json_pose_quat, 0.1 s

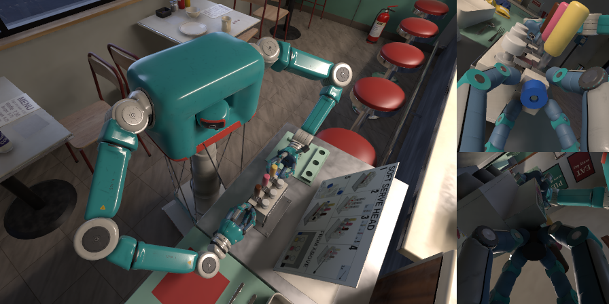R 387 -107 967, -19 98 0, -25 -5 97, 15, tips 0 -13 121, 15 0 121, 0 15 122, -13 0 121. L 353 68 970, 20 -98 0, -25 -5 97, 38, tips 0 26 123, 25 0 123, 0 -25 123, -25 0 124. Base. Camera 578 -403 1699, -44 43 -79, 66 75 4
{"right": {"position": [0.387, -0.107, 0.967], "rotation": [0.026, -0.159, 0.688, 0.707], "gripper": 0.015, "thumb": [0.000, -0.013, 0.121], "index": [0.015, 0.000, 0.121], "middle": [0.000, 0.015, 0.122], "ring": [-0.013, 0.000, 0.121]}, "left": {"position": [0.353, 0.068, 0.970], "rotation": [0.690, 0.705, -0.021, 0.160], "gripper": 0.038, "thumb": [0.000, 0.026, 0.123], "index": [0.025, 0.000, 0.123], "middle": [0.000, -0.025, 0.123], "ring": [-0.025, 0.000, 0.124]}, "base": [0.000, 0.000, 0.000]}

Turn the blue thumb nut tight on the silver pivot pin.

{"right": {"position": [0.388, -0.107, 0.967], "rotation": [0.021, -0.154, 0.690, 0.707], "gripper": 0.000, "thumb": [0.000, 0.002, 0.112], "index": [-0.011, 0.000, 0.105], "middle": [0.000, -0.012, 0.103], "ring": [0.013, 0.000, 0.102]}, "left": {"position": [0.353, 0.067, 0.970], "rotation": [0.690, 0.704, -0.024, 0.164], "gripper": 0.018, "thumb": [0.000, 0.015, 0.124], "index": [0.015, 0.000, 0.123], "middle": [0.000, -0.017, 0.123], "ring": [-0.020, 0.000, 0.124]}}
